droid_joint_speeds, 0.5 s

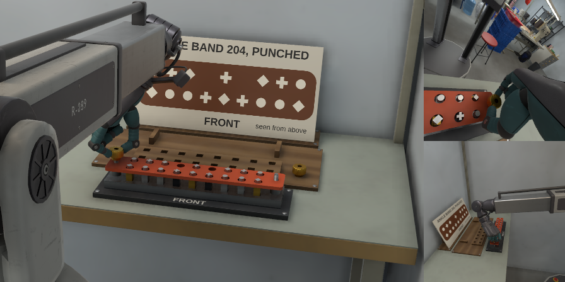R joints -22 83 257 23 -112 -140, 616 291 53, 0 0 -100, -97 26 0, 4, tips 18 29 105, 18 64 105, 7 33 70, -7 29 64, -17 31 57. Torso joints 696. Base. Camera -280 -465 604, 78 48 -41, 53 -84 3

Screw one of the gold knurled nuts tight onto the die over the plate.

[0.04, 0.00, -0.020, 0.13, 0.13, 0.28, 1.00, -0.001, 0.010, -0.007, 0.002, -0.008, -0.004, 0.000, 0.000, 0.000, 0.000, 0.000, 0.000, 0.000, 0.000, 0.000, 0.000, 0.000, 0.000, 0.000]
